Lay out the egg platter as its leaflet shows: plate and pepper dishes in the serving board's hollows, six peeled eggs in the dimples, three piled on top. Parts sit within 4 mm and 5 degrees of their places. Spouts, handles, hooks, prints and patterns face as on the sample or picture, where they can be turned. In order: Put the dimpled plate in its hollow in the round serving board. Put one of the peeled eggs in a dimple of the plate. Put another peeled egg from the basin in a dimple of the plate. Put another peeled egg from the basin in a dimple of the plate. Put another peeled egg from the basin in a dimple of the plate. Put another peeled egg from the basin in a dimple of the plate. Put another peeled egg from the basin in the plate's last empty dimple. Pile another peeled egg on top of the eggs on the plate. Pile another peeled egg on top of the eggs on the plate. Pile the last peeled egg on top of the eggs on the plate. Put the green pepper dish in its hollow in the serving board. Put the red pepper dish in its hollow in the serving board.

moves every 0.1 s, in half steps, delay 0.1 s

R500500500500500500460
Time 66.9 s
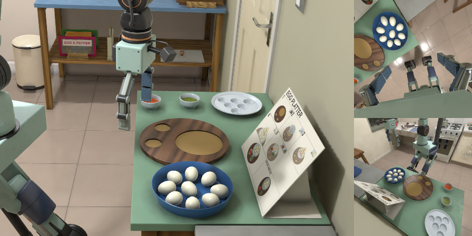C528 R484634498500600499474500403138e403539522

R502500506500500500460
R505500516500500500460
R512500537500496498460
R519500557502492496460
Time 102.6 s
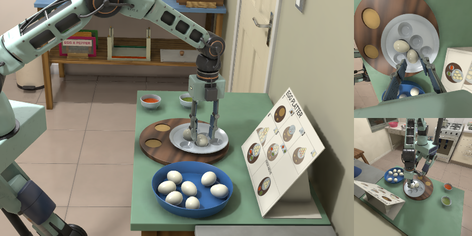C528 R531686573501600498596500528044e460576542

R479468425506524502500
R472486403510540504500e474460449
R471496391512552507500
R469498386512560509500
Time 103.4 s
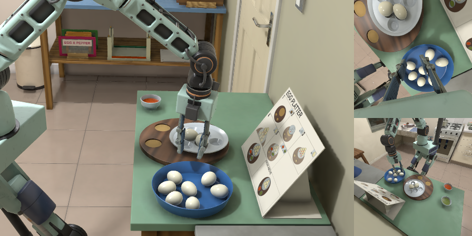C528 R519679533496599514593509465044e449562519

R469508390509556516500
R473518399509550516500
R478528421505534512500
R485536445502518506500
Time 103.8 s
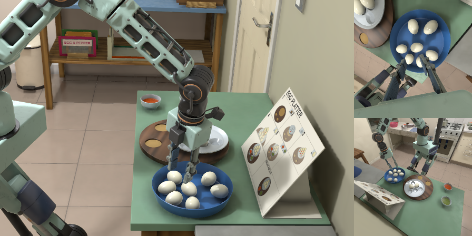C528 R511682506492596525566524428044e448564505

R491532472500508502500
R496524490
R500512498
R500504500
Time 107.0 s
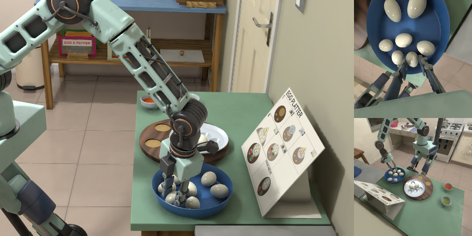C528 R508697504492596525561525425036e452570502

R502484496
R502470492
R502458494
R508444510
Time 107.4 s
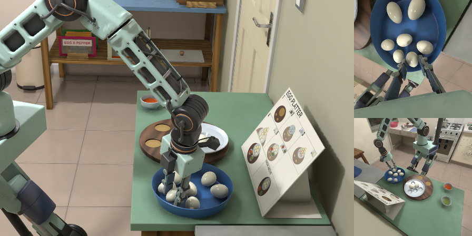C528 R509691502492596525561525425036e450567503

R511436533
R517444565496498498500
R524460591494496496500
R527478607492494496500
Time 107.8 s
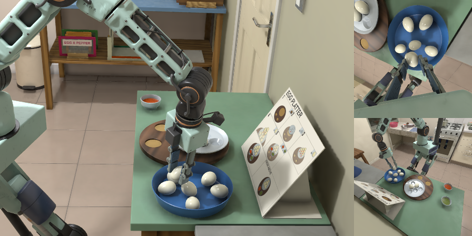C528 R512680512493597523562522425036e447562508

R531490614490494496500e509496570
R531498618490494494500
R531500620490494494500
R531500614490494494500
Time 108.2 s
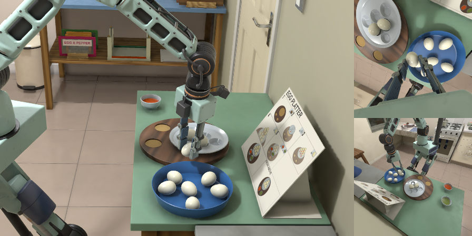C528 R519677538495599516566515427036e448561522

R533500618490494494500
R531502618488494493500
R531502616490494494500
R529508611490494494500
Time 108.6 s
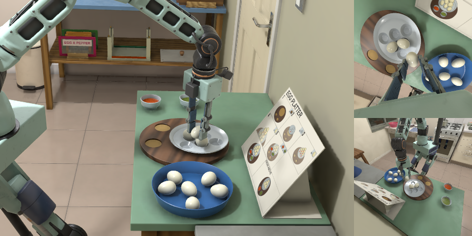C528 R526678563499600507570506429036e452566538

R527516601492496494500
R520528581496498496500
R515534557498498498500
R509530528
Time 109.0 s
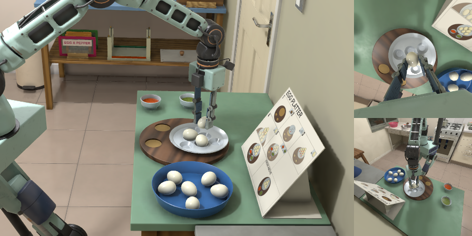C528 R532683584502600501572500431036e457577553

R501524512
R500512500
hold
hold
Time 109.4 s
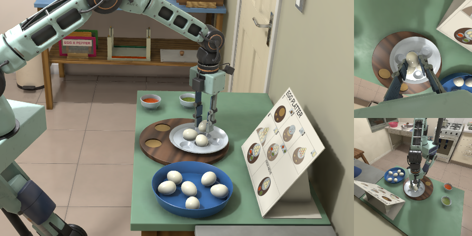C528 R533686586502600501572500431036e458579554

hold
hold
R500508498
R502518498
R502524498
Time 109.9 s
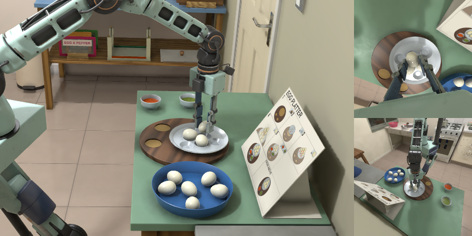C528 R533688586502600502572500431036e458580554

R500524498
R498520498
R500512500
hold
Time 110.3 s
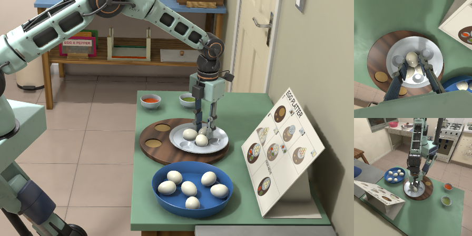C528 R533692585502600502572500431036e460582554

hold
R500500500
hold
R500500500500500500510
R500500500500500500504
hold
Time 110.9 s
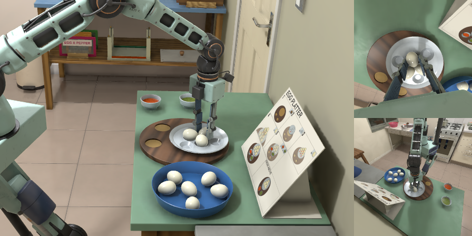C528 R533693585502600502572500431038e460582555

hold
hold
hold
hold
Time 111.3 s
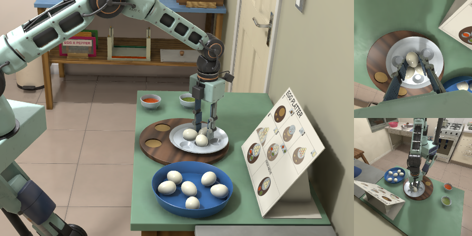C528 R533693585502600502572500431040e460582555

hold
hold
hold
R500492500
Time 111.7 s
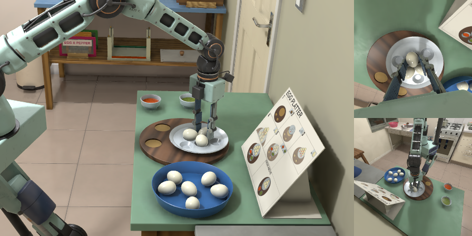C528 R533693585502600502572500431040e460582555

R500482500
R500466500
R498452494
R495450468
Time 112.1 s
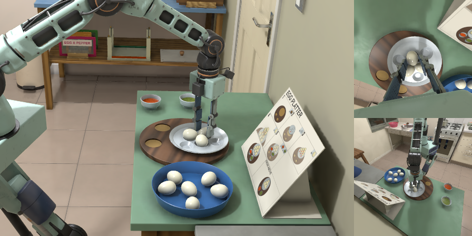C528 R533689585502600502572500431040e459580554

R491456440502502502500
R486474409
R483490385502504504500
R480498375504506506500
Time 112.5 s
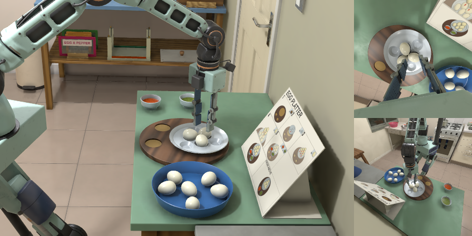C528 R531680573502600502572501430040e455571546

R480500373504506506500e489474441
R478500371502506506500
R480502375502506506500
R482506377502506506500
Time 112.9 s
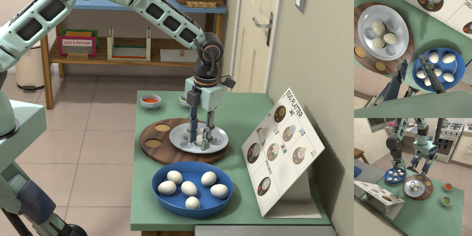C528 R526679546498600505569505427040e452565533

R481512385502506506500
R484522407
R489532433500502502500
R494534464
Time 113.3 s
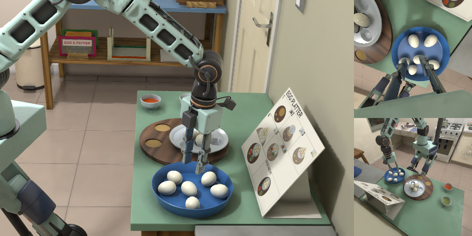C528 R521682521495600507565509425040e452565521

R497526484
R500512496
hold
hold
